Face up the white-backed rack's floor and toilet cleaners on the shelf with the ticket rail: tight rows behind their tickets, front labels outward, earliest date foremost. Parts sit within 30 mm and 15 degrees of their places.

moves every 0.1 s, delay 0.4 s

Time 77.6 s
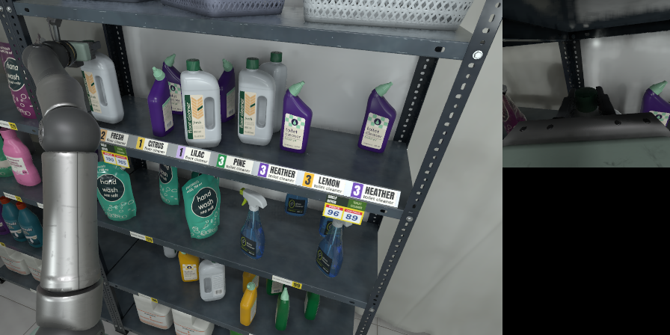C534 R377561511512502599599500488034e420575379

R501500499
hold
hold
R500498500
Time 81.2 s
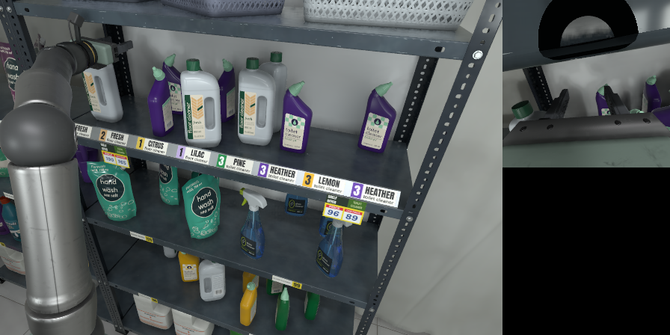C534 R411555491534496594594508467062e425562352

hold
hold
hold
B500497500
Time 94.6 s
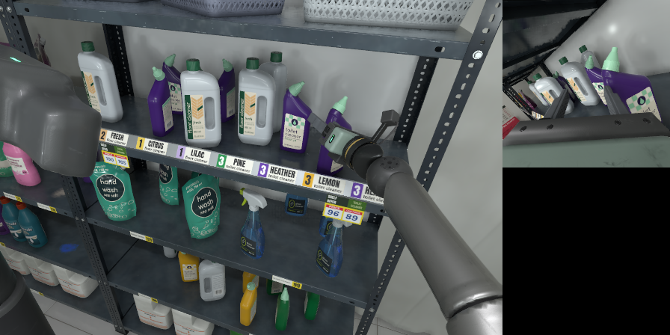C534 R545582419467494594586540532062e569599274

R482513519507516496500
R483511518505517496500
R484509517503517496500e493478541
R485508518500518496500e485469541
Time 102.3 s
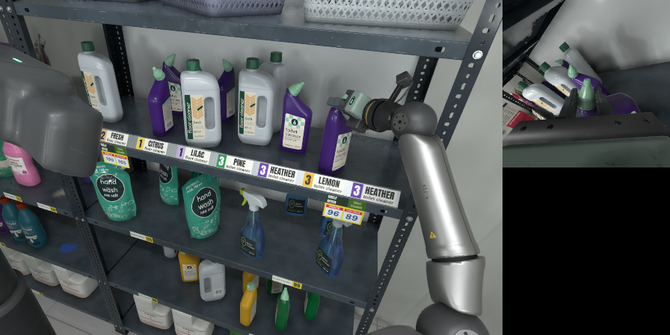C534 R557576435461521590581554523029e585626315

hold
R504498501500503500500
R508498503500506500500
R512498504501510499500
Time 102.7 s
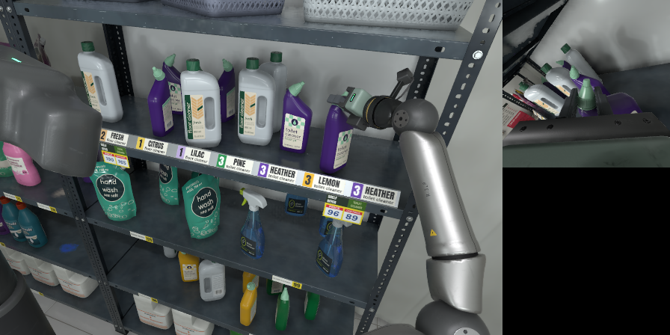C534 R557575435461521590581554523029e585624316

R517498506501514500500
R519496506500516500500
R521497507500518500500e488470483
R523497507500519500500e485467484
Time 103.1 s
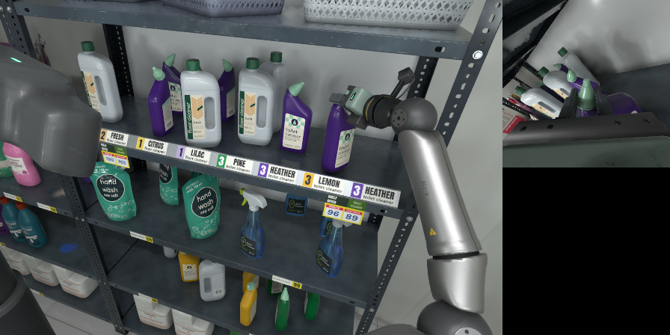C534 R559575436467521592582554517029e584623315

R524497507500518500500e483467488
R524498507500518500500e481467492
R524499506500519499500e480468496
R523499506500519499500
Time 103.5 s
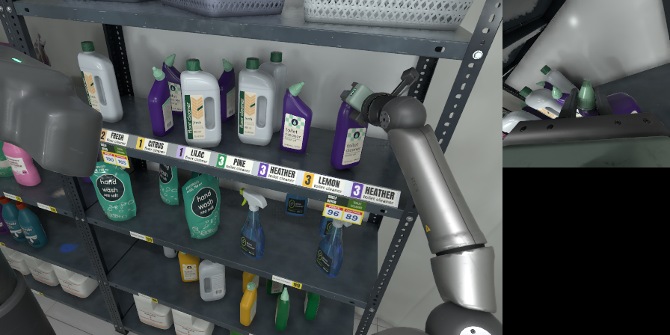C534 R568574440491521597584554496028e581613308

R524500506500519500500
R524501506500519500500
R524501505500518500500
R522501504500517500500
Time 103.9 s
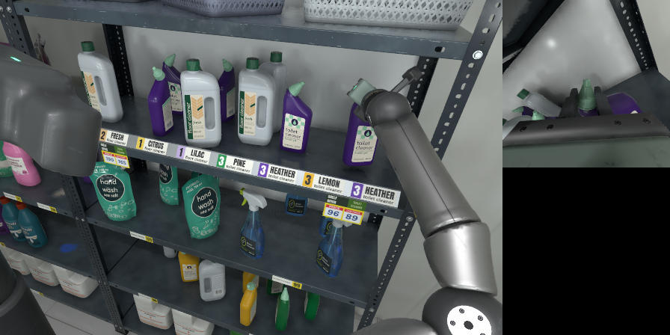C534 R579574443519521596579554473028e574599304

R520501503500515500500
R514503503500512499500
R509505502500508499500
R504505500
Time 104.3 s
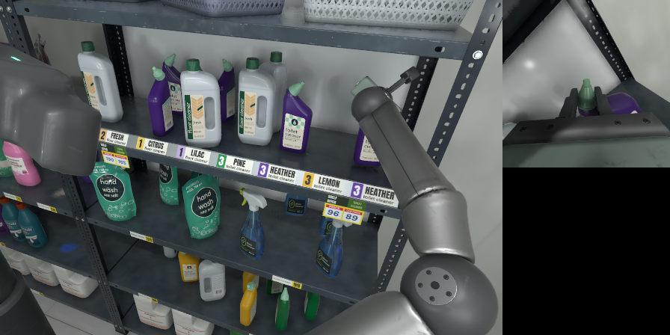C534 R590575446544521587569555452028e565588307

R501505499500501500500
R501504499
hold
hold
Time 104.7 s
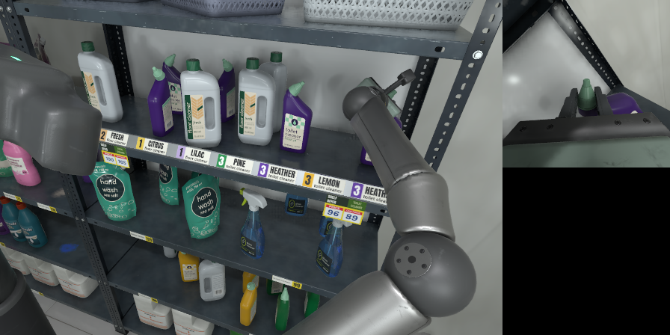C534 R595576448557520579561555442028e560585313

R499501500500500500522
hold
hold
hold
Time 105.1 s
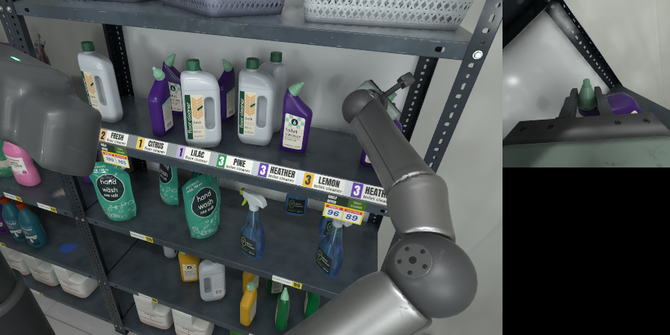C534 R595578448558520579560555442028e560585313

R501499500
R503497499
R500496496
R494496490
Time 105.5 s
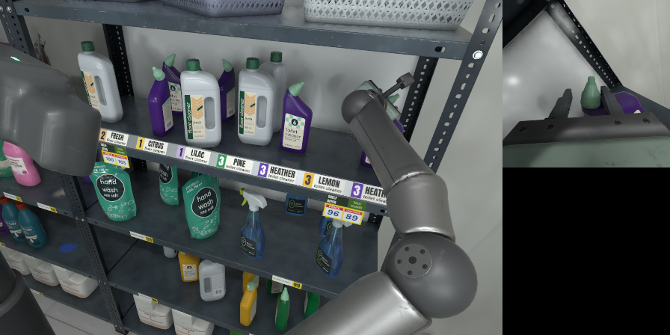C534 R595578448558520579560555442050e560585313

R489496486e496495486
R488495483e495495484
R485494483499499500500e495494482
R479491485498494499500
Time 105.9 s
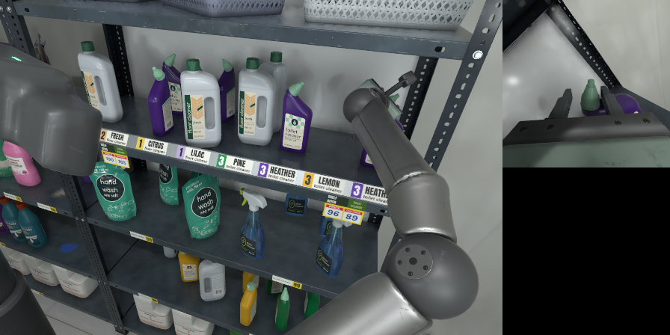C534 R595577446558520579560555442050e560585312

R477491490497489498511
R478491496497486497500
R479491502497484496500
R480492504497484495500
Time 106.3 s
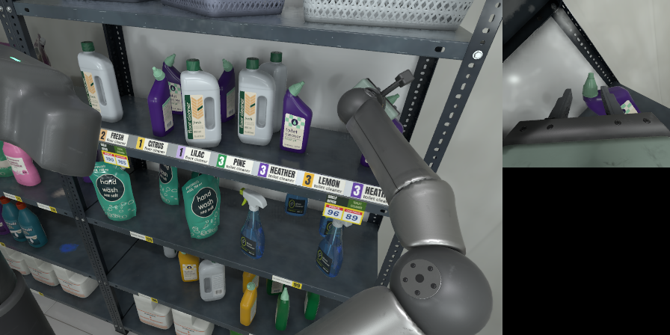C534 R589574439556521580562554442050e558582305

R484493503499486495500
R488495502500490496500
R493497501500494498500
R497499501
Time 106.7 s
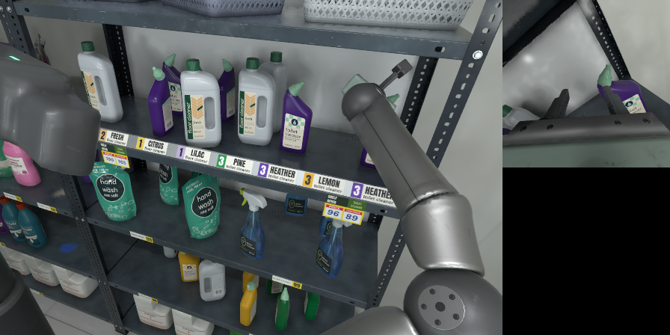C534 R579570437539522589576548455061e561584299

hold
hold
hold
B500504500
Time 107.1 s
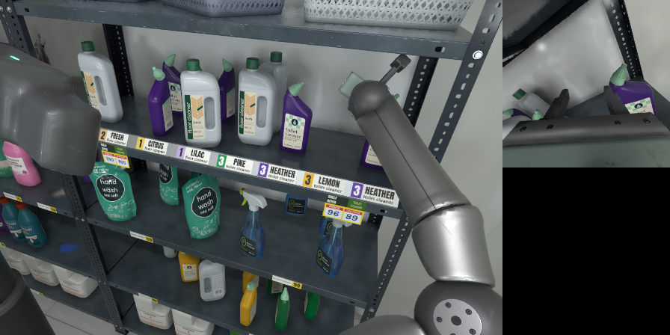C534 R574568438528521594583544466061e565588298

B500514500
B500528500
B500542500
B500551500
B500556501
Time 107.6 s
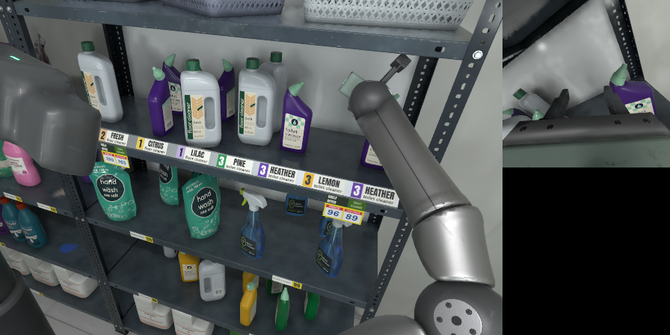C534 R574568438528521594583544466061e565589299

B500557501
B500554500
B500547500
B500536500
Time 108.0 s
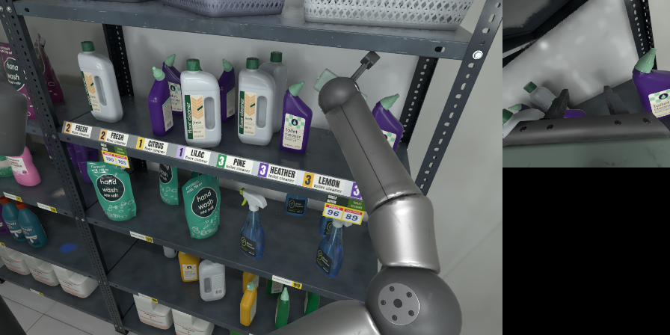C534 R558568444528521594583544466061e549589304

B500521500
B500507500
hold
hold
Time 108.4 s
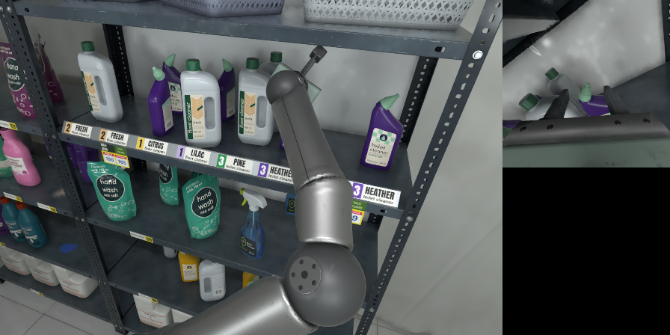C534 R535568452528521594583544466061e526589312

hold
hold
hold
R497499501500497498500
